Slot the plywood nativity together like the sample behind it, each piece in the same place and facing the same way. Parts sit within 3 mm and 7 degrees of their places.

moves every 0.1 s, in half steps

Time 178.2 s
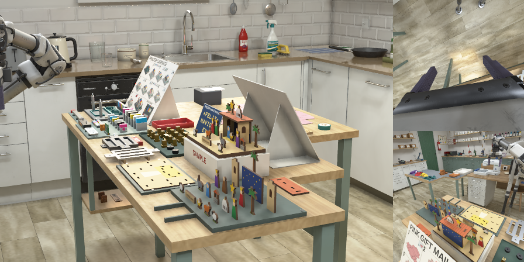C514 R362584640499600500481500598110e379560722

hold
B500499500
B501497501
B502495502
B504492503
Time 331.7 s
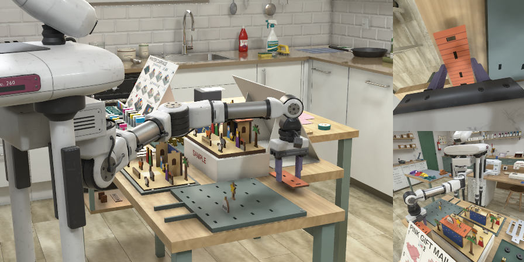C514 R570648683500600499407500464057e481596666

R461418477
R436430463
R413450460
R399462463
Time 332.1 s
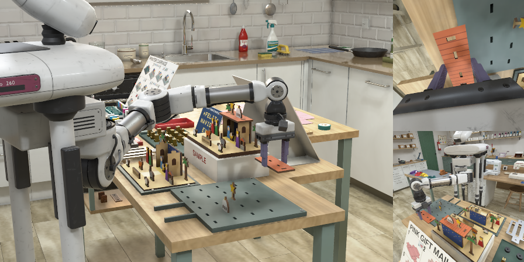C514 R555634676501600500407500464057e468587671

R393472474
R389476486
R389478501498498501500
R388478517
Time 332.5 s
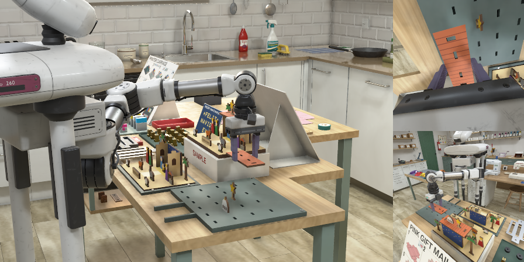C514 R532629674501600500407501463057e445583676

R391478529
R395478540
R399478549
R403478558
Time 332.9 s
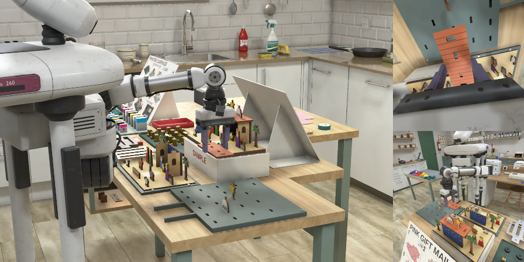C514 R510624683501600499407501463057e423581676

R408478565
R412478570
R415478573
R418480576
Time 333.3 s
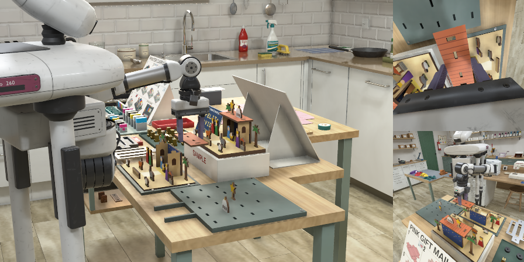C514 R492619698501600499407501463057e408582673

R421486581e458480480
R424494584e465480482
R433514574e472500490
R451544556
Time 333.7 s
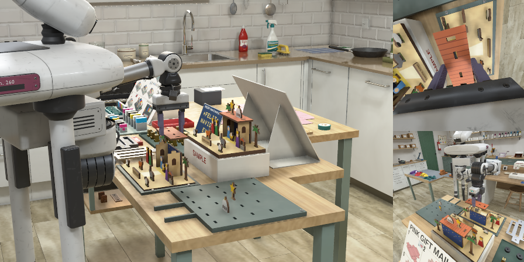C514 R477620715501600499407501463057e401580670

R471556535
R489550515
R497534503
R500516500
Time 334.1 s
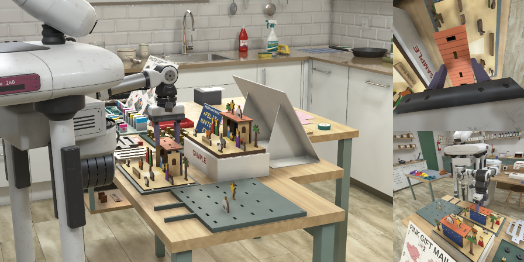C514 R475630718501600499407501463057e398585671

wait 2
R500500500
R500502500
R500506500
R500508500
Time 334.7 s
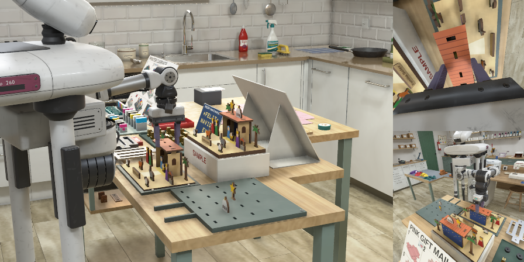C514 R475631718501600499407501463057e398586671

R500512500
R500512500
R500516500
R500516500
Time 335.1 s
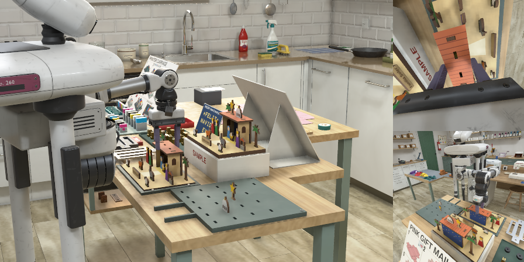C514 R475632718501600499407501463057e398587671

R500512500
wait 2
R500506500
R500502500500498500512
hold
R500500500500500500500
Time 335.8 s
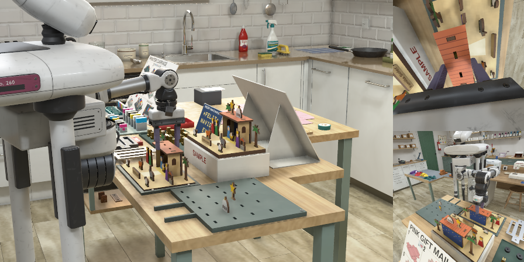C514 R475632718501600499407501462059e398587671

hold
hold
hold
R500498500
R500484500
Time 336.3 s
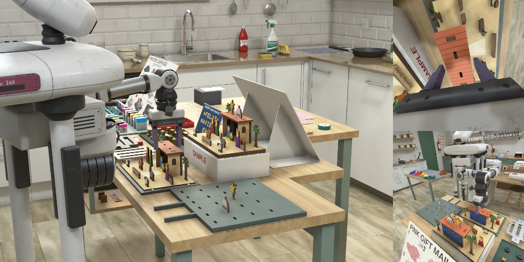C514 R475632718501600499407500463069e398587671

R502470495500500500460
R515470479500500500460
R531480460500500500460
R549494439
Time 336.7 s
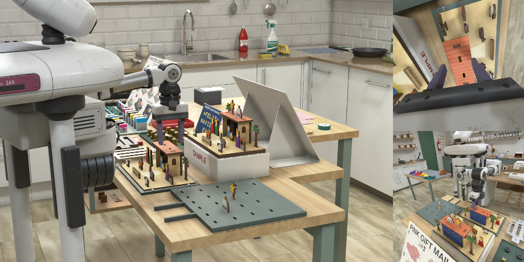C514 R479627712501600499407500463052e399584671

R558504425500500500461
R562510419
R564510416
R564510416
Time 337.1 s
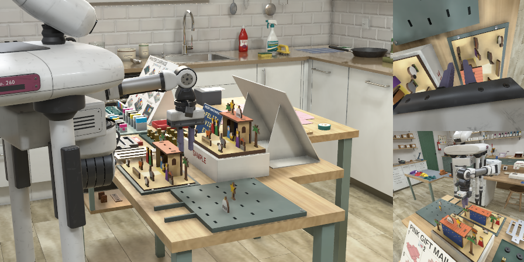C514 R492629695500600500407500463020e404582672

R564510418
R564510418
R562510419
R562510417
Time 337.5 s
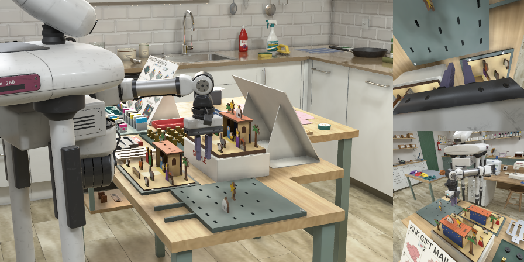C514 R505631677500600500407500463020e413581675

R562510417497500499500
R564510418
R562512419
R559514422
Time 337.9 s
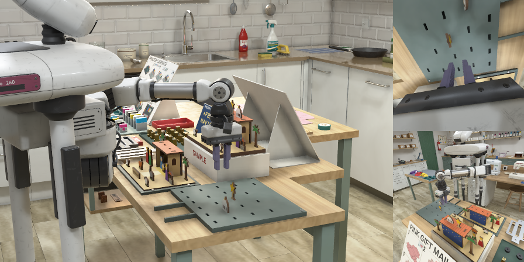C514 R518633660500600499407500463020e427579676

R552518432
R535524454
R517526478
R504518494
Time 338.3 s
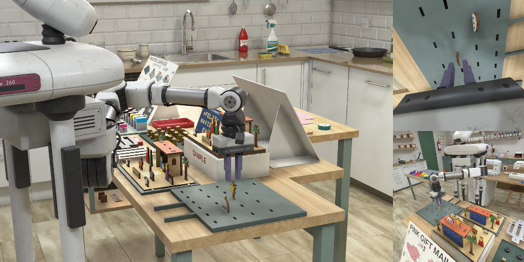C514 R524638651500600499407499462020e437580676

hold
hold
hold
R500518500
R500536500
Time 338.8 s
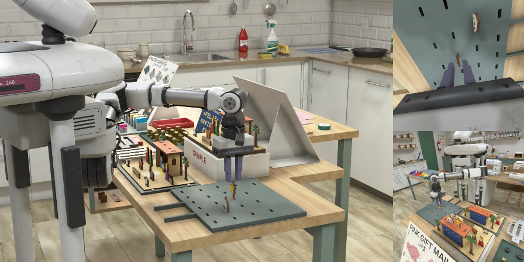C514 R524639651500600498407500463020e437581677

R500544500
R500538500
R500524500
R500508500
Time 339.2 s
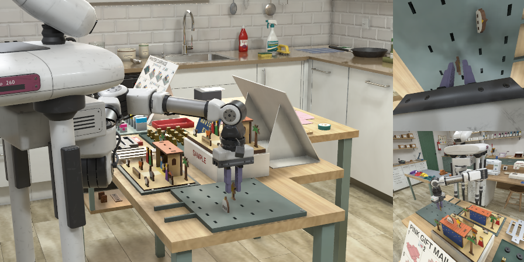C514 R524647651500600498407500463020e437585678

hold
R500498500500500500480
hold
R500500500
hold
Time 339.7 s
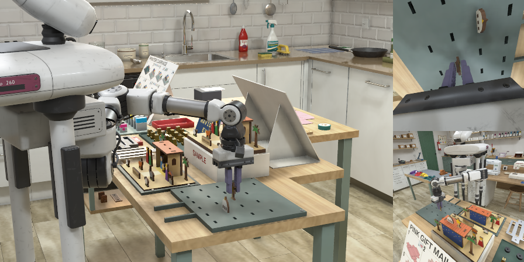C514 R524647651500600498407500462007e437585678

hold
hold
R500496500
R500480500
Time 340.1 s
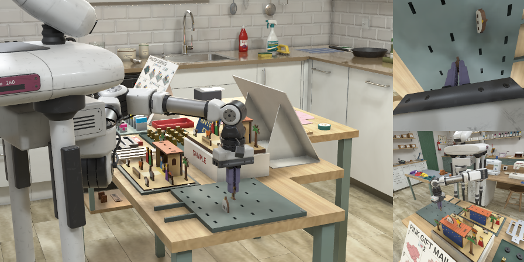C514 R524646651500600498407500463006e437585678

R496460506
R479444528
R461440552
R447448573
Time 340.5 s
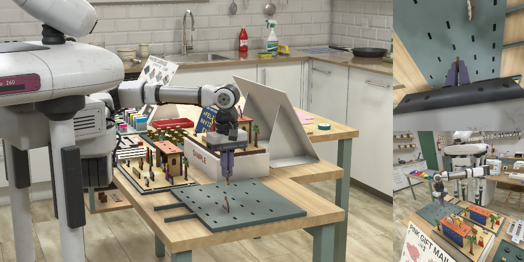C514 R519635659501600498407500463006e431580677

R441460584
R436468588
R434470589
R434470589
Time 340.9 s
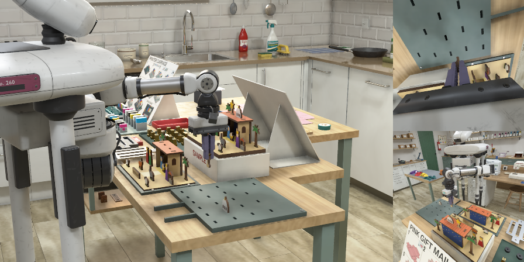C514 R506628678501600498407500463006e417580675

R434472589
R434472589
R434470589
R434470589
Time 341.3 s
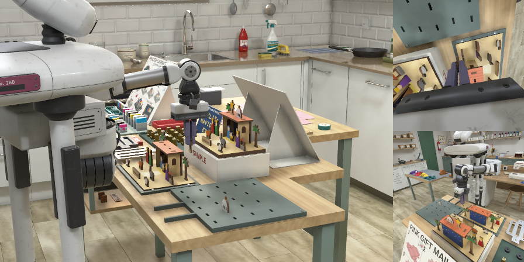C514 R492622696501600498407500463006e407580672

R435472591
R435474591
R434480589
R438498583
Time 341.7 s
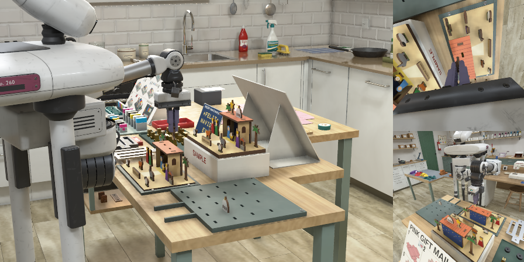C514 R479617715501600498407501463005e403580671

R447518573
R467532546
R485536521
R496524506
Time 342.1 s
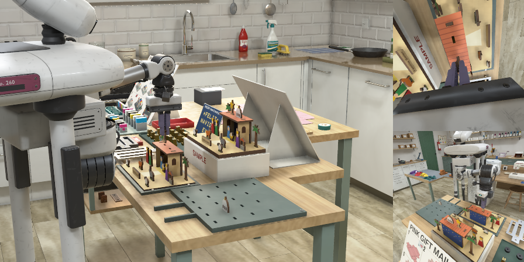C514 R472623724501600498407500463005e401584671

hold
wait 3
R500502500
R500504500
R500506500
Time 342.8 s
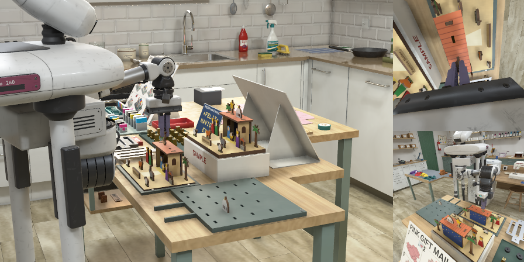C514 R473624724501600499407500463005e401584672

R500508500
R499510498
R499510498
R500512500
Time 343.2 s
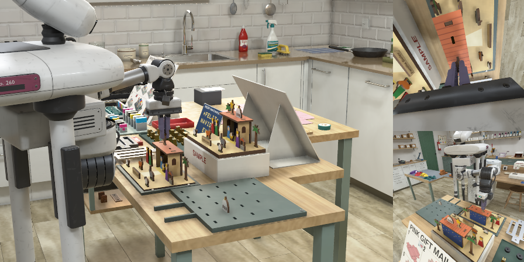C514 R472625724501600499407501463005e400585672

R500512500500498500500
R500510500
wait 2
R500506500
R500502500498500501514
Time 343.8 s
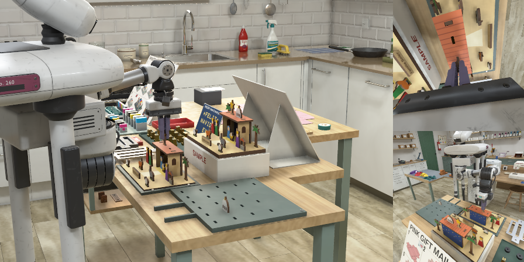C514 R472626724501600499408501462005e400585672

hold
hold
hold
hold
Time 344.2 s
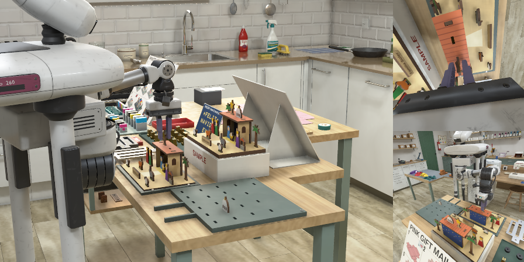C514 R472626724501600498407500462019e400585672

hold
R500496500
R502480499
R502462499
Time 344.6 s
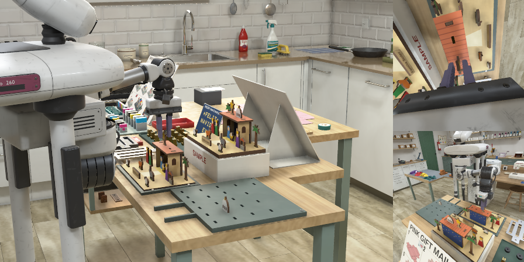C514 R473623724501600498407500462019e401585672

R502440499
R502428495
R511440474
R526464451
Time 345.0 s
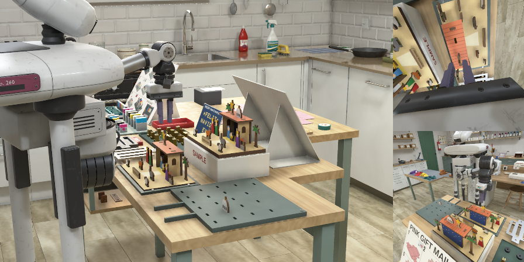C514 R474611720501600498407500462019e403578670

R536494428
R543512414
R545526409500500500500e491496495
R547528408
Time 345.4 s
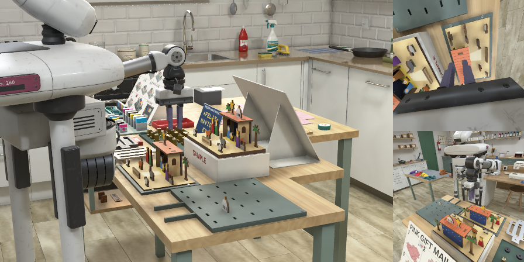C514 R483614702501600499407500462019e401577669

R546530406
R546530406
R545530409
R545528409
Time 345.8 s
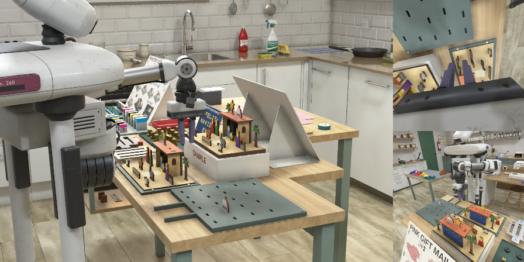C514 R492620682500600499408500462019e403576670

R545528409
R545530409
R545530409
R545528407e549488509
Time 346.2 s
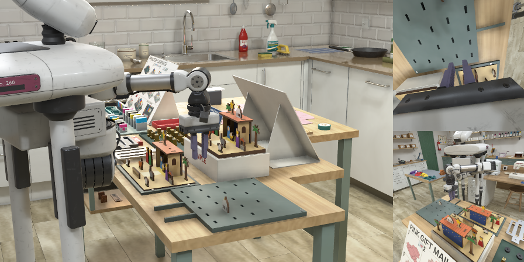C514 R502626663500600499408500462019e410576672

R545528407500502500500e555486508
R545528409e564508515
R545528409e573528520
R545530409e577518514
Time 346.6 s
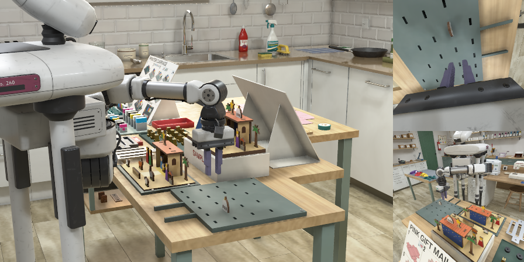C514 R511632643500600499407499463019e424577675

R543532414e578504506
R537534425
R525534449
R512532476
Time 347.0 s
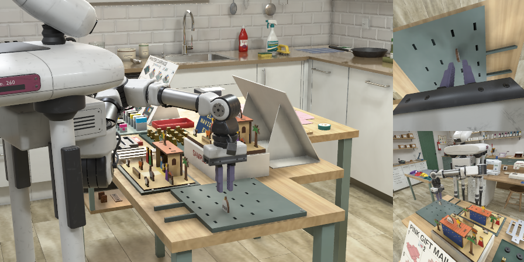C514 R517639630499600499407499463019e438577675

R505520491
hold
hold
hold
R500516500
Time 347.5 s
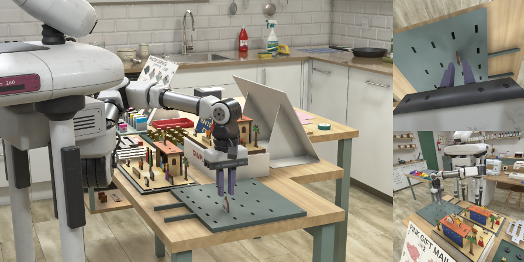C514 R518641629500600499407499463019e440578676

R500534500
R500540500
R500536500
R499522498
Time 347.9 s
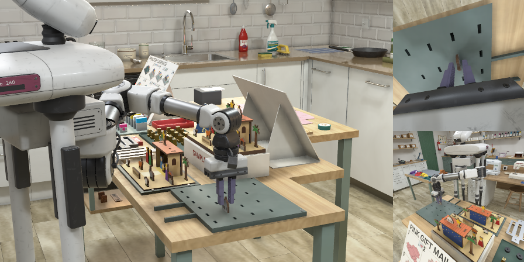C514 R518648629500600499407499463019e441582677

hold
hold
R498500501500500500480
hold
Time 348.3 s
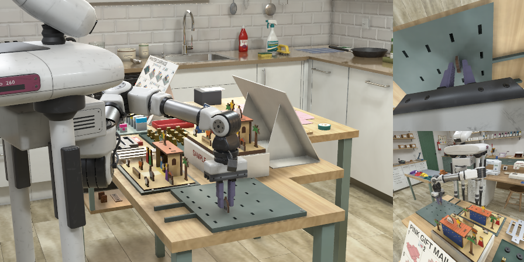C514 R518649629500600499407499463019e441582677

hold
hold
R500500500
hold
R500496500
